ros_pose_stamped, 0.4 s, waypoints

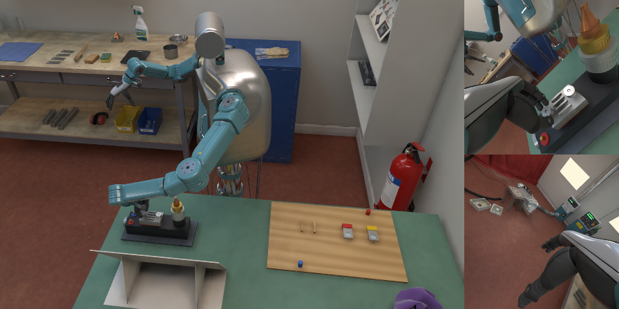R 472 -315 249, 0 0 -100, 100 0 0, 96, tips 15 -12 123, 21 106 124, 4 106 125. L 439 304 122, -1 1 -100, 42 91 1, 23, tips 16 -27 124, 24 -64 126, 6 -64 125. Base. Camera 339 1417 1283, -19 -75 -64, -97 25 -1
right_pose: {position: {x: 0.4720, y: -0.3147, z: 0.2491}, orientation: {x: -0.707, y: -0.707, z: 0.000, w: 0.000}}
right_gripper: {position: 0.0960}
right_thumb: {thumb_x: 0.0150, thumb_y: -0.0120, thumb_z: 0.1231}
right_index: {index_x: 0.0212, index_y: 0.1056, index_z: 0.1243}
right_middle: {middle_x: 0.0040, middle_y: 0.1063, middle_z: 0.1253}
left_pose: {position: {x: 0.4389, y: 0.3043, z: 0.1218}, orientation: {x: -0.216, y: -0.976, z: -0.004, w: 0.004}}
left_gripper: {position: 0.0227}
left_thumb: {thumb_x: 0.0156, thumb_y: -0.0268, thumb_z: 0.1240}
left_index: {index_x: 0.0241, index_y: -0.0644, index_z: 0.1258}
left_middle: {middle_x: 0.0063, middle_y: -0.0645, middle_z: 0.1254}
base: {forward: 0.0000, left: 0.0000, turn_left: 0.000}

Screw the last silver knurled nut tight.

right_pose: {position: {x: 0.4717, y: -0.3148, z: 0.2492}, orientation: {x: -0.707, y: -0.707, z: 0.000, w: 0.000}}
left_pose: {position: {x: 0.4384, y: 0.3044, z: 0.1223}, orientation: {x: 0.188, y: -0.982, z: -0.002, w: 0.002}}
left_gripper: {position: 0.0276}
left_thumb: {thumb_x: 0.0159, thumb_y: -0.0251, thumb_z: 0.1240}
left_index: {index_x: 0.0233, index_y: -0.0685, index_z: 0.1257}
left_middle: {middle_x: 0.0063, middle_y: -0.0678, middle_z: 0.1254}
base: {forward: 0.0001, left: -0.0001, turn_left: 0.000}
